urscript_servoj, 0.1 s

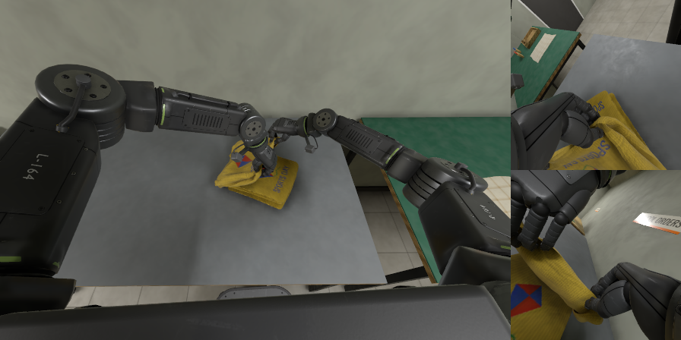R joints 57 37 -70 73 110 -35 -60, 615 -96 160, 21 30 -93, 38 85 36, 0, tips 14 32 104, 18 45 106, 3 44 106, -11 38 102, -23 40 92. L joints 95 9 -119 83 108 -47 -41, 484 -32 160, 16 32 -93, 25 90 36, 2, tips 11 -36 103, 19 -51 105, 3 -51 105, -11 -47 103, -23 -47 91. Torso joints 824. Base. Head -3 55. Camera 127 -5 683, 57 -3 -82, -5 -100 0
servoj([0.9946, 0.6403, -1.2286, 1.2731, 1.9234, -0.6093, -1.0442]) # right
rq_move(255) # right
set_thumb([0.014, 0.032, 0.104]) # right
set_index([0.018, 0.045, 0.106]) # right
set_middle([0.003, 0.044, 0.106]) # right
set_ring([-0.011, 0.038, 0.102]) # right
set_little([-0.023, 0.040, 0.092]) # right
servoj([1.6498, 0.1505, -2.0848, 1.4489, 1.8781, -0.8253, -0.7240]) # left
rq_move(248) # left
set_thumb([0.011, -0.036, 0.103]) # left
set_index([0.019, -0.051, 0.105]) # left
set_middle([0.003, -0.051, 0.105]) # left
set_ring([-0.011, -0.047, 0.103]) # left
set_little([-0.023, -0.047, 0.091]) # left
set_torso([0.824])
set_base([0.000, 0.000, 0.0000])
set_head([-0.0534, 0.9604])

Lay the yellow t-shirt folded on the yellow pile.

servoj([0.9551, 0.6541, -1.2036, 1.2586, 1.9662, -0.6209, -1.1096]) # right
set_thumb([0.019, 0.071, 0.079]) # right
set_index([0.015, 0.017, 0.091]) # right
set_middle([0.004, 0.031, 0.099]) # right
servoj([1.6121, 0.1223, -2.0697, 1.4356, 1.8198, -0.8271, -0.6774]) # left
rq_move(255) # left
set_thumb([0.018, -0.070, 0.080]) # left
set_index([0.016, -0.028, 0.095]) # left
set_middle([0.004, -0.040, 0.100]) # left
set_ring([-0.011, -0.045, 0.102]) # left
